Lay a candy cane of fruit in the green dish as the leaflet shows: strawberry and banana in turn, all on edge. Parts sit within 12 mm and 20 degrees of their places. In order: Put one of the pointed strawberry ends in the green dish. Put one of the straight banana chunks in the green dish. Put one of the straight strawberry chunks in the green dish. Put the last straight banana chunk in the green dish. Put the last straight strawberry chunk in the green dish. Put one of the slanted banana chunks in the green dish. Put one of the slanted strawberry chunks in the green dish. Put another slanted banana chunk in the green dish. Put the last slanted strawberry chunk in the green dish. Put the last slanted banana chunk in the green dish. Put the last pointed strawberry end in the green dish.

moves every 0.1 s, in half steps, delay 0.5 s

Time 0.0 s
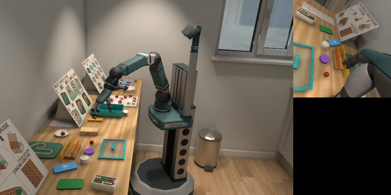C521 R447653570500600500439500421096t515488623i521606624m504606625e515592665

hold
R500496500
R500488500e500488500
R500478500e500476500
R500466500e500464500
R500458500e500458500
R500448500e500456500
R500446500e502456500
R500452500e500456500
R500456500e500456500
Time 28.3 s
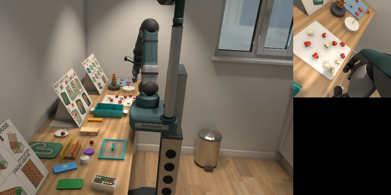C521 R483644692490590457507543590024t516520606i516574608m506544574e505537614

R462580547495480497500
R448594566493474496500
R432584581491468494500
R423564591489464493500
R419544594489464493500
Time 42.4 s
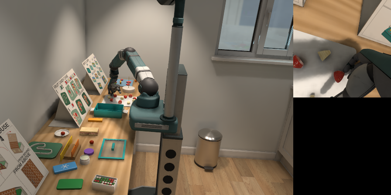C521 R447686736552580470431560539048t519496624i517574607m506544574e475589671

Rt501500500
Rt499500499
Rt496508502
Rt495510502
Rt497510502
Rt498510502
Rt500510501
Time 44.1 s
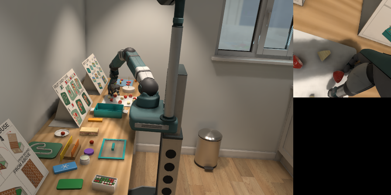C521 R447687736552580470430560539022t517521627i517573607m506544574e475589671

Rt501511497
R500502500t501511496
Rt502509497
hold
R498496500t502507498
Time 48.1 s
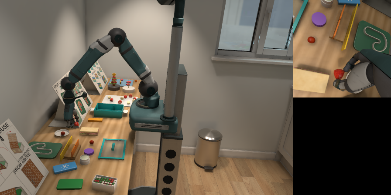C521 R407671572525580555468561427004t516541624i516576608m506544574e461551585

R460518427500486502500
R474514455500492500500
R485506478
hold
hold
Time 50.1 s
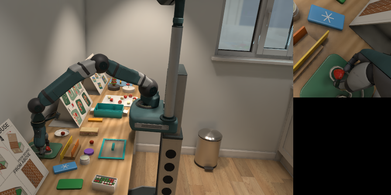C521 R383683527505580560493560420004t516541624i516576608m506544574e445580560

Rt502491502i500499500
Rt504491502i500499500
Rt504490502
Rt504490501i500501500
Rt501490501
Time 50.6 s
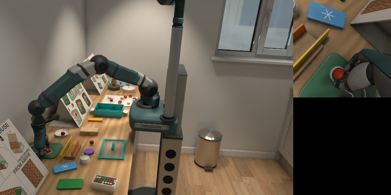C521 R383685527505580560493560420004t516541624i516576608m506544574e444581560

Rt499491500
Rt498491500
Rt498491500
Rt498491500
Rt499491499
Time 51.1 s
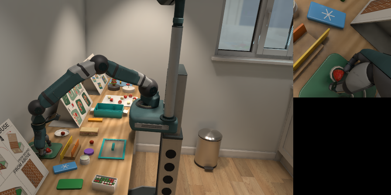C521 R383685527505580560493560420016t522529627i516576608m506544574e444581560

Rt499491499
Rt499491499
Rt496492498i500498500
R501498496t497499494
R500494492t498503491i500498500
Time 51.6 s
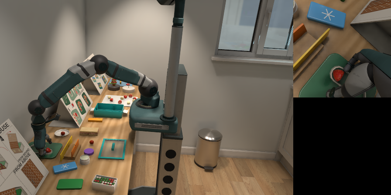C521 R383685527505580560493560420030t519515627i516576608m506544574e444581560

R500488492t500510485
R500482498t500512486
R500470500t500507497i501497499
R501460502t500506502i502491497m500500498
R507458514t500500497i500501500m500500501
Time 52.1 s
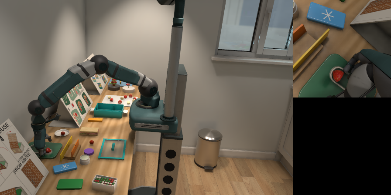C521 R383685527505580560493560420038t516506623i516575608m506544574e444581559

R514460528m500500501
R528466554t500498495
R541472577t500501498
R553480599500504500500
R558486610500506498500
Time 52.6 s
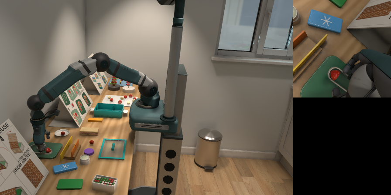C521 R384677526505580560493560420022t516519612i518569606m506544573e446578560

R561490615500506498500
R563492615500508498500
R563492617500510498500
R561492617500512500500
R561494615500514500500
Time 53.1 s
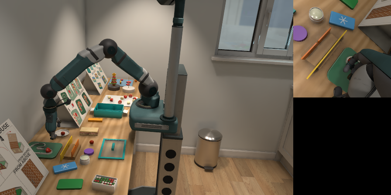C521 R394670546506580560492560420025t516519606i517574607m506544574e454562570

R561494617500518498500
R561494617500522498500
R561496617500524498500
R561496617500526498500
R561498617500528498500
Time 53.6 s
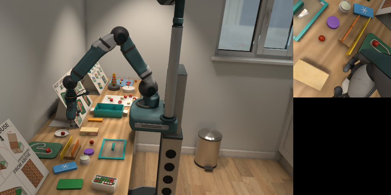C521 R411668578511580559484560421024t516520606i517574607m506544574e466548586

R559498616500532500500
R559498616500534500500
R561500617500536500500
R559502616500538500500
R559502618500538500500
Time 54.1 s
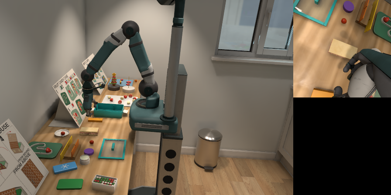C521 R428666609524580555469560427024t516520606i517574607m506544574e479541600

R560502621500538500500
R561504619500538500500
R559504618500534500500
R561506619500532500500
R562506621500530500500
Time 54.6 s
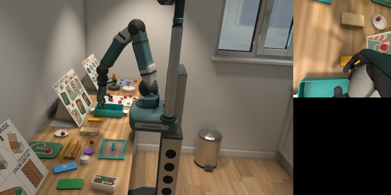C521 R446667640541580544446560441025t516520606i517574607m506544574e487539609

R560508621502526500500
R560510621502524500500
R562516621500520500500
R561524619500518500500
R555532607502514500500
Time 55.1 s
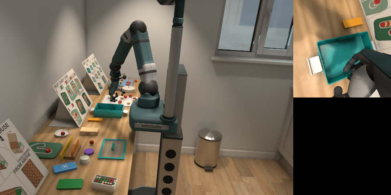C521 R463668671553580529430560461025t516519606i517574607m506544574e489541623

R546534593502510500500
R534530567502506500500
R521522542502504500500
R510512521
hold
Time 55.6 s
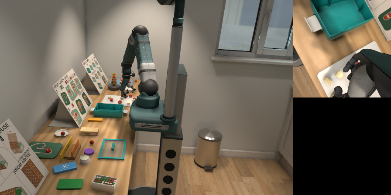C521 R480672703558580517424560476025t516519606i517574607m506544574e491550643

hold
hold
Rt503497505
Rt504495508
Rt503495507
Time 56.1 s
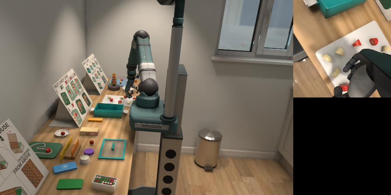C521 R487678715558580515423560480025t516519606i517574607m506544574e494558655

Rt501496506
Rt499496505
Rt499496505
Rt499496504
Rt499496503
Rt499496503
Rt499496503
Rt499496502
Rt499495502
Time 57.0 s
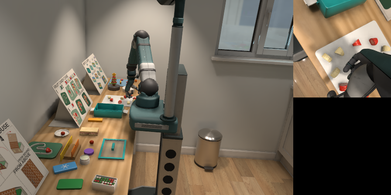C521 R486678715558580515423560480035t519509620i517574607m506544574e494558655

R500500498t501497500
R501506494t501498500
R500512490t501497500
R500522490t501496500
R501528494
R500526498500502500500
R500524500t501499500
R500518500t501498500
R500512500
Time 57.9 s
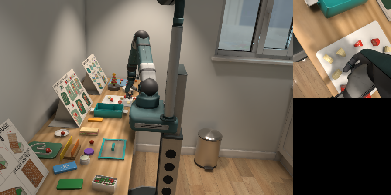C521 R486680714558580515423560480045t518499624i517574607m506544574e493558655

Rt501500500
Rt501500500
Rt501498500
Rt501499500
hold
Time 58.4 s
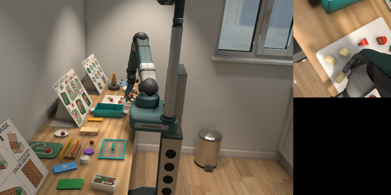C521 R487687713558580514423560480049t520495624i517574607m506544574e493561658

Rt501500500
Rt499498500
Rt500499500
Rt499498500
Rt496501500
Rt494510502
Rt494510502
Rt498510502
Rt501510501
Rt502511501
Rt501510501
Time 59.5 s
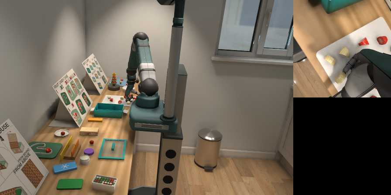C521 R487687713558580515423560480050t519494624i517574607m506544574e493561658

Rt500510501
Rt501510501
Rt501510500
Rt501511500
Rt501511499
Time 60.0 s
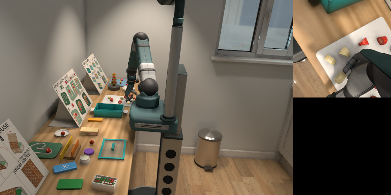C521 R487687713558580515423560480033t516511627i517574607m506544574e493561658

Rt499512498
Rt498512498
Rt499511497
Rt500511497
Rt500512496
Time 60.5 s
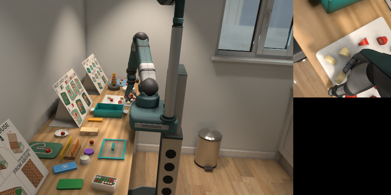C521 R487687713558580515423560480018t517526628i517574607m506544574e493561658

Rt499512496
Rt500511496
R500500500t502510496i500498500
R500490500
R500478500t500509497
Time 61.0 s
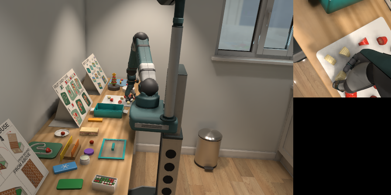C521 R487687713558580515423560480006t516539625i517575607m506544574e493561658

R500460500
R499448496
R491448484500498500500
R483454469500496500500
R468462443500492500500
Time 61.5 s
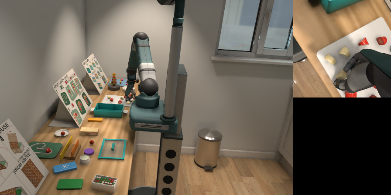C521 R487686713558580515423560480003t517542624i516577608m506544574e493561658

R455472420500488500500
R446482399498484500500
R440488389498482500500
R436490387500478500500
R437492385500474500500
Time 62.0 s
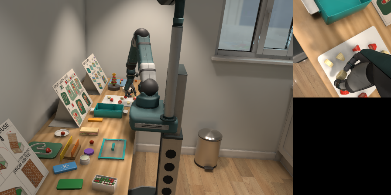C521 R484672709558580516423560479003t515543624i516578608m506544574e493551646

R437494385498472500500
R436494387498470500500
R434494386500468500500
R437496385500464500500
R437496385498462500500
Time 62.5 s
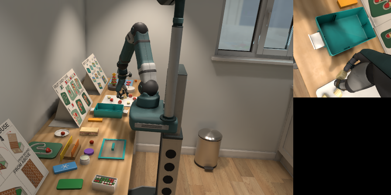C521 R470668684555580525427560467003t515543624i516578608m506544574e490544631

R436498387498462500500
R436498387500460500500
R434500386500460500500
R434500386500462500500
R434502386500466500500
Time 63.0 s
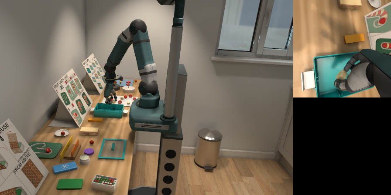C521 R452666653545580540440560447003t515543624i516578608m506544574e488539615

R434502386500468500500
R434502386500468500500
R435504384500472500500
R435504384500476502500
R434506386500478502500
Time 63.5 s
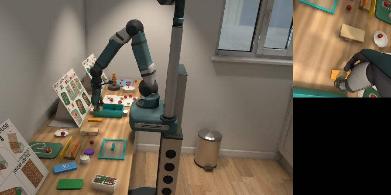C521 R434666622528580553464560429003t515543624i516578608m506544574e483539605

R434506386500480502500
R435508384500484500500
R433508384500486500500
R433510384500488502500
R435512384500490502500
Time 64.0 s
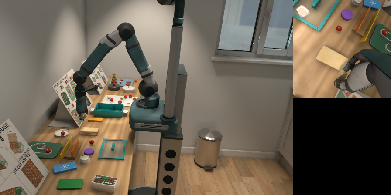C521 R417666591513580559484560422003t515543624i516578608m506544574e472544593

R435518384500490502500
R436524388500492502500
R441530400
R452532417500498502500
R466526443500498502500
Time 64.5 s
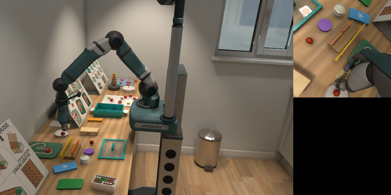C521 R399668560504580560496560420003t515543624i516578608m506544574e459554579

R479518466
R491510486
hold
hold
hold
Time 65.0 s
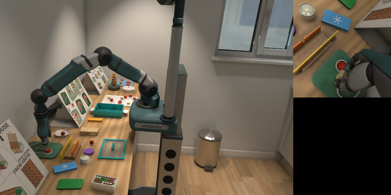C521 R384674532500580561501561420003t515543624i516578608m506544574e447573563

R498502501
R498506501500502500500
R500512502
R500516502500502500500
R500518502
R500518500
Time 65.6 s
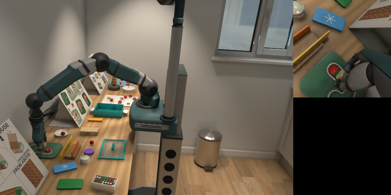C521 R381677528499580560501560420003t515543624i516578608m506544574e445578561

R504518501
R506516499
R506512499
R504510499
R502506500
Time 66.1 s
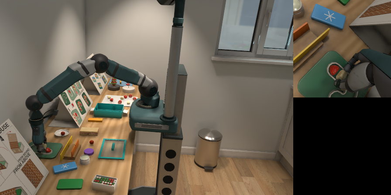C521 R381680528500580560500560420003t515543624i516578608m506544574e444580560

hold
hold
R500500500t502488503i500499500
Rt504490502i500499500
Rt504490502i500501500
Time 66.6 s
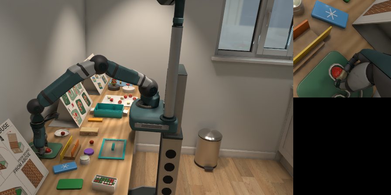C521 R382684528500580560500560420003t515543624i516578608m506544574e444581560

Rt503495500i500501500
Rt501498499
Rt499498499
hold
Rt498496499
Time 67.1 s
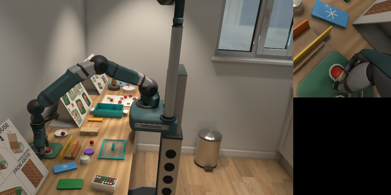C521 R382684528500580560500560420011t518534626i516577608m506544574e444581560

Rt498496500
Rt499495500
Rt499494500
hold
Rt499491499i500496500
R501498496500498500500t500493493
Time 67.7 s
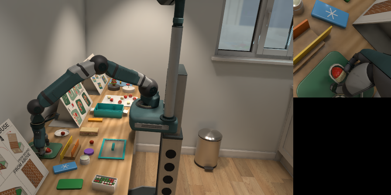C521 R382684528500580560500560420016t519530625i516578608m506544574e444581560

R500494492t499495483
R499490494t499498484
R500486498t499501489
R500478500t499498503i501496499m500500499
R501470502t500502499i500500499m500500499
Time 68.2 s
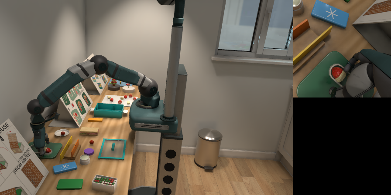C521 R382684528500580560500560420024t517522625i516577608m506544574e444581560

R507468514500502500500i500501500m500499500
R516470530500504500500m500500501
R530474556500508500500
R543480582500514500500
R554484605500518500500
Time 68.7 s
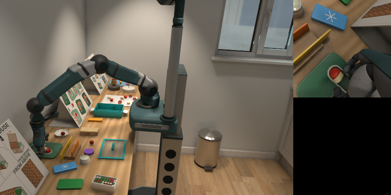C521 R382681527500580560500560420025t516518609i517573608m506544574e445580560

R559486616500522498500
R562488621500524498500
R562492621500526498500
R564492624500528498500
R564492624500532498500
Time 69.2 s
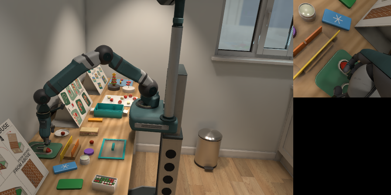C521 R388674538503580560495560420024t516520607i517574608m506544575e450568567

R562492623500534500500
R562494623500536500500
R562496623500540498500
R562496621500542498500
R562496623500546498500
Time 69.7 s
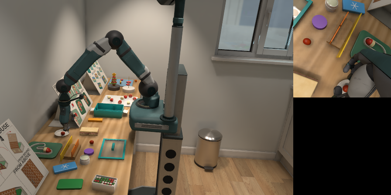C521 R405671571517580558477560423024t516520607i517574608m506544575e461551584

R562498623500550498500
R561498625500552500500
R561498625500554500500
R563500626500554500500
R561502625500554500500
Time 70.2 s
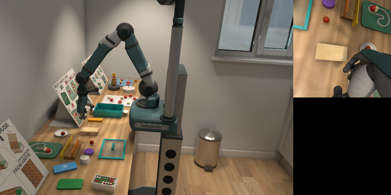C521 R423670604536580548452560436024t516520607i517574608m506544575e473543599

R561502625500554500500
R561502625500552500500
R563504628500550500500
R563506628500548500500
R563506626500546500500
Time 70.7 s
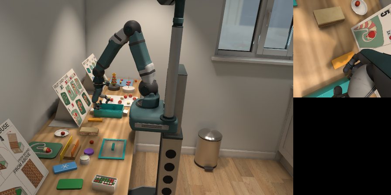C521 R441669637555580525427560467024t516520607i517574608m506544575e481541612

R563506626502542500500
R563508626502538500500
R563510628502536500500
R563514628500534500500
R563518626502530500500
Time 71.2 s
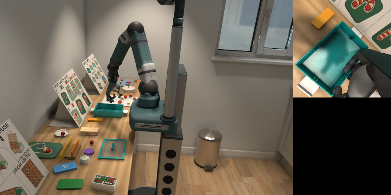C521 R458670669560580496421561504024t516520607i517574608m506544575e485544628

R558522614502524500500
R549522598502520500500
R535520572502514500500
R521514544502508500500
R510508521
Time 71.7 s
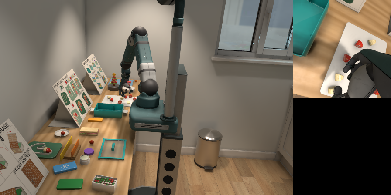C521 R475673701555579474427561532024t516520607i517574608m506544575e491553648

hold
hold
R498498500500500500500
hold
Rt502497505
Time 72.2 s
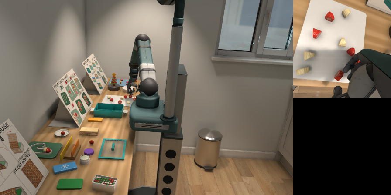C521 R487678724550580466434560545024t516520607i517574608m506544575e496565662

Rt504494508
Rt503494508
Rt500495506
Rt498496505
Rt498496505
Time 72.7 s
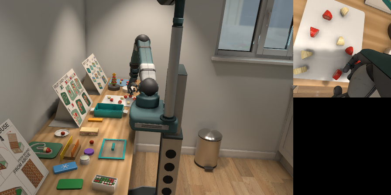C521 R487678724550580466434560545024t517520607i517574608m506544575e496565663

Rt499496504
Rt499495503
Rt499495503
Rt499495502
Rt499495502
Rt499495501
Rt499495501
R500502500t501498500
R500508500t501498500
R500514500500502500500t501498500
R500520500t501496500
R500526500
R500528500t501498500
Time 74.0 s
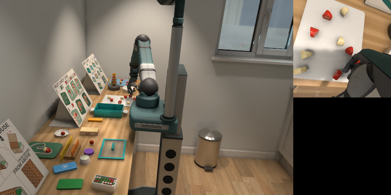C521 R487678724550580466434560545044t516499624i517574608m506544575e496565663

R500524500t501499500
R500516500t501499500
R500510500t501499500
R500506500t501499500
hold
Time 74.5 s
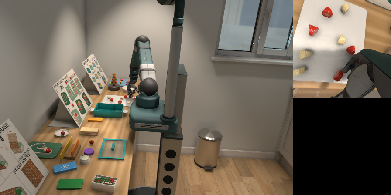C521 R487683724549580466434560545049t517495624i517574608m506544575e495568665

hold
Rt499500500
hold
hold
Rt497501500
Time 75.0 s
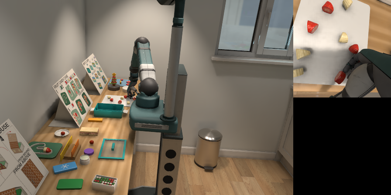C521 R487687724549580466434560545050t519493624i517573608m506544575e495570666

Rt497512502
Rt496510502
Rt498512502
Rt498511501
Rt499511501
Rt500511501
Rt501510501
Rt501510500
Rt501512500
